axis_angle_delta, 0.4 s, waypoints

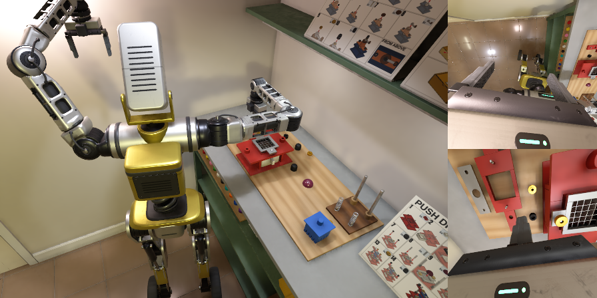R 393 -457 148, 0 0 -100, -94 -34 0, 0. L 343 212 567, 0 0 -100, 0 -100 0, 110. Base. Camera -735 -124 987, 74 -11 -66, -15 -99 0

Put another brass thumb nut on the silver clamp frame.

right position: -0.1 -0.2 -0.1; rotation: 0.28 -0.15 -0.95 0.1
left position: 0.1 -0.1 0.0
base: 0.0 0.0 -8.1
